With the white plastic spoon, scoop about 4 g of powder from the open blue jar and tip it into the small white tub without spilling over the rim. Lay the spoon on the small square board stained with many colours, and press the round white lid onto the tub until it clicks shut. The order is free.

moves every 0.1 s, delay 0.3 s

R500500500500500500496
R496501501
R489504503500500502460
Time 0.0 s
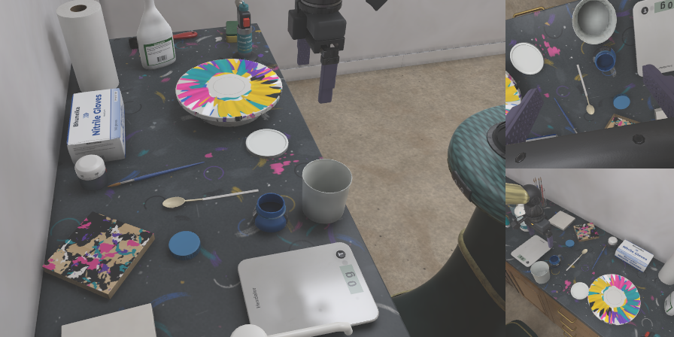C543 R526608420500600500523500403110e601523420

R478510507499500503460
R469517510499500503460
R464528511499500503468
R464536510500499503481
R469543509500500503500
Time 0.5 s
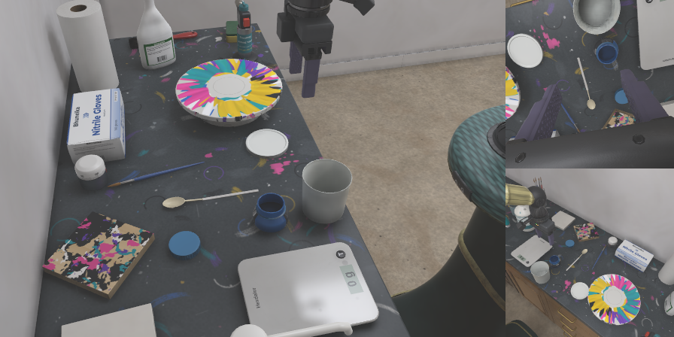C543 R518612422497600499523499403045e593526421

R475547508500500503500
R480550506500500503500
R484553505
R488554503499500502500
R491555502
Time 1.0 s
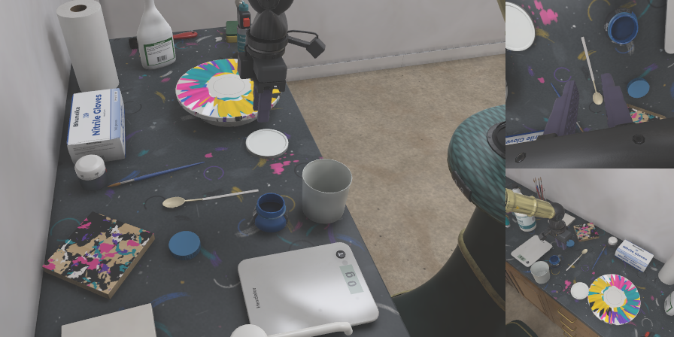C543 R502636427492600498524500403026e573537422

R495552501
R497549501500500501500
R498539501
R499527500
R500514500
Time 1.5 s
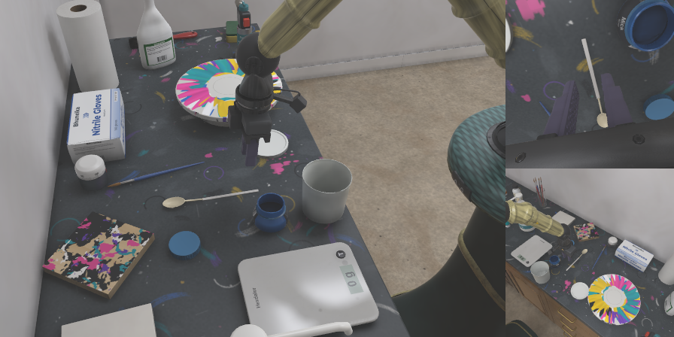C543 R497665428491600497524500403026e558550425

hold
R500500500
hold
hold
R500502500
R500505501
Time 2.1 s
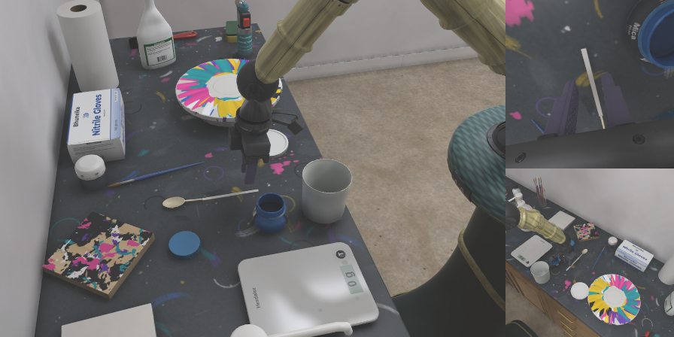C543 R497672428490599497524500403026e554555425

R500512501
R499518501
R499521501
R499520501
R500515501
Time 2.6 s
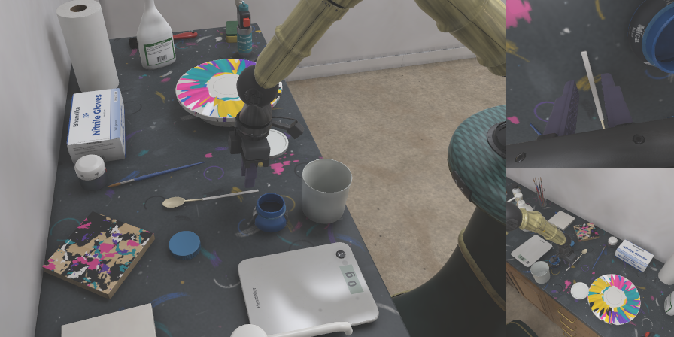C543 R497677428490600497524500403026e552558426

R500510500
R500506500
R500503500
hold
hold
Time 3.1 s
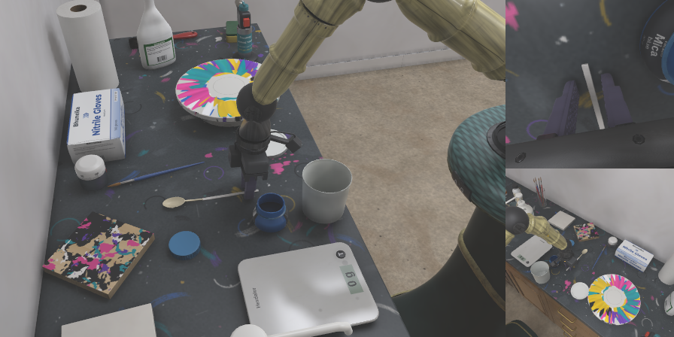C543 R496685428490600497524500403026e548563426

R500502500500500500496
hold
R500502500500500500496
hold
R500502500500500500496
hold
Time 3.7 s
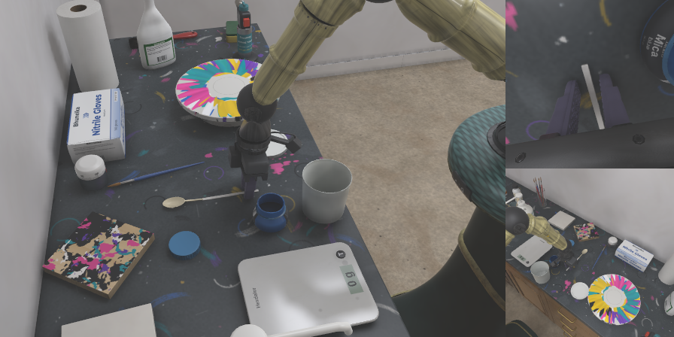C543 R496685428490599497524500403019e548563427

R500502500500500500496
hold
R500502500500500500497
hold
R500502500500500500497
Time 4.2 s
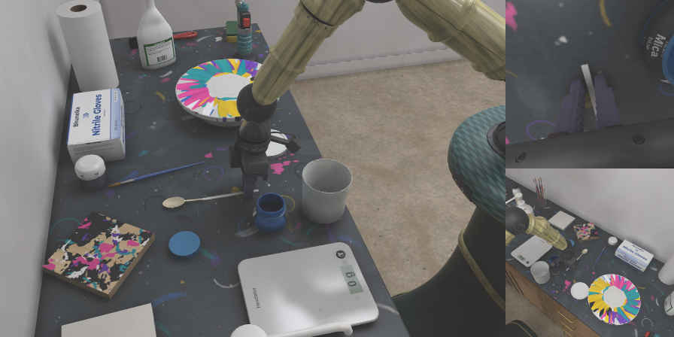C543 R496685428490599497524499403012e548563427

hold
hold
hold
R501500500500500500497
R503493500
R505483501501499499500
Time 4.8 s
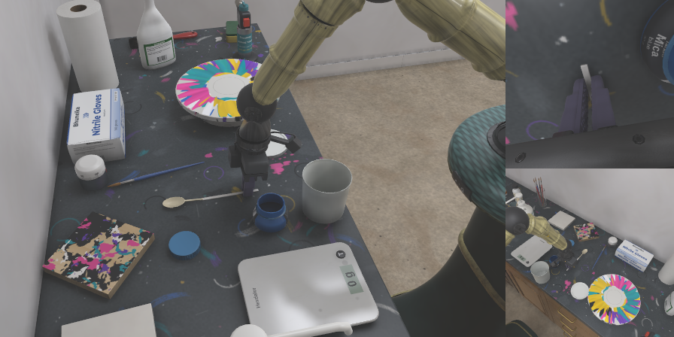C543 R496685428490599497524500403006e548563427

R510467503503495496506
R517456506505492493500
R523450509507489490500
R528450511508485488500
R531451511509483486500
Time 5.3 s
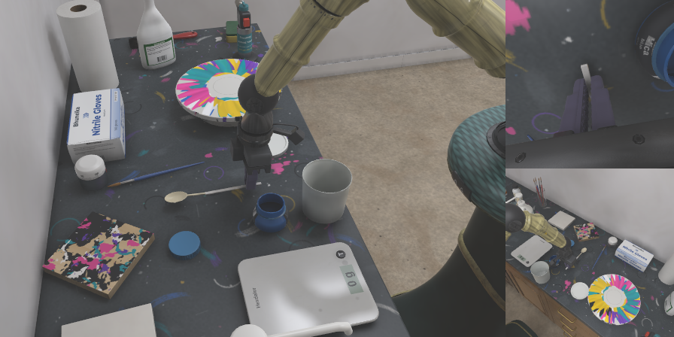C543 R499675429494600500528501404006e555554424

R533454509510483485500
R533458507511483484500
R531463505511482484500
R526468504511482484500
R521474502511482485500
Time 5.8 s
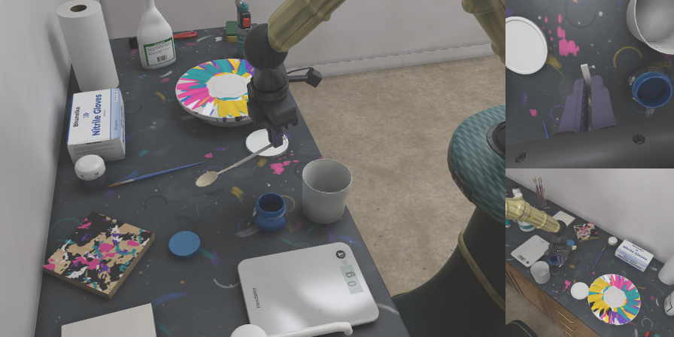C543 R515649435514598517555507417006e568541419

R513481501510483486500
R506487500509485487500
R501493500507489490500
R499497500504493494500
R499499500502497497500
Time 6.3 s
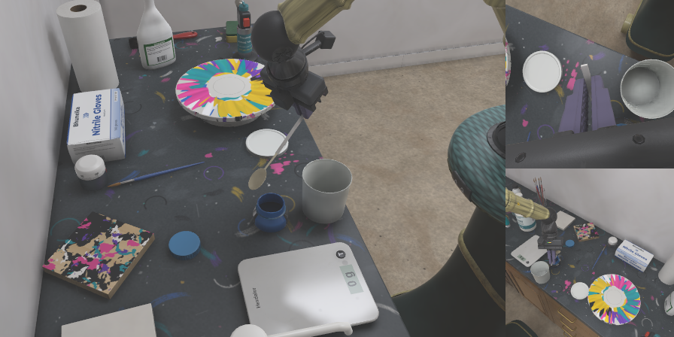C543 R526634436530585544582502442006e572538412

hold
hold
R500500499
R499498497503500498500
R496496493507500495500
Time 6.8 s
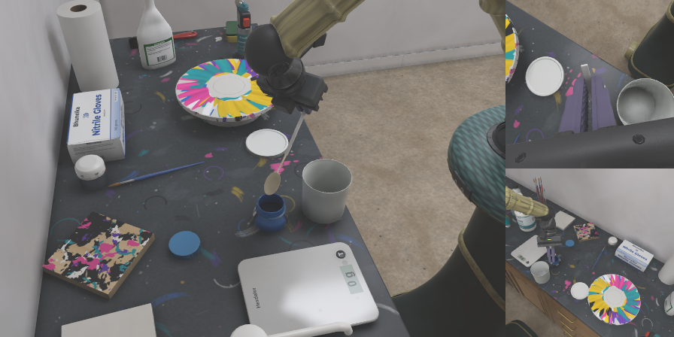C543 R526634436532581550585499447006e571540411

R491493487512500492500
R488490482517500489500
R486487479521500487500
R486487478522500486500
R486489478521500487500
